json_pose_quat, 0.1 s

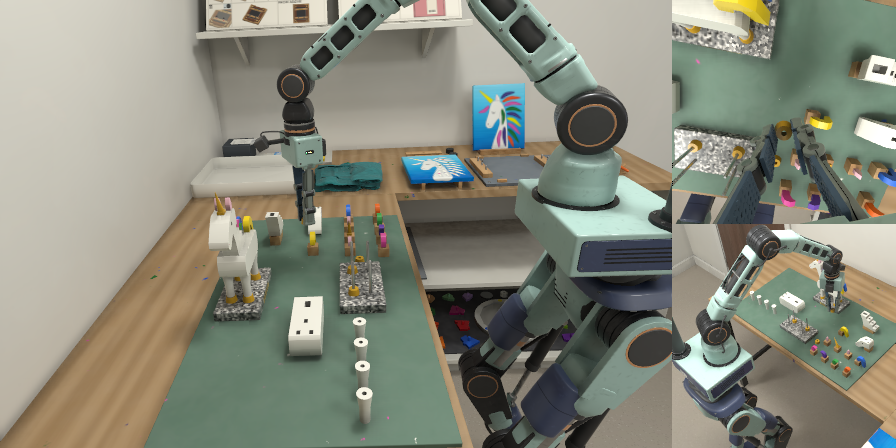R 555 -114 141, 0 0 -100, 44 -90 0, 21. Base. Camera 453 825 547, 3 -91 -42, -100 -2 -4
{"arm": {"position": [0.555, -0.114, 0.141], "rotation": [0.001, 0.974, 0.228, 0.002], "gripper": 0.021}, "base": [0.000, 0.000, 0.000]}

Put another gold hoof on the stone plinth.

{"arm": {"position": [0.511, -0.092, 0.151], "rotation": [-0.001, 0.988, 0.155, -0.002], "gripper": 0.016}}
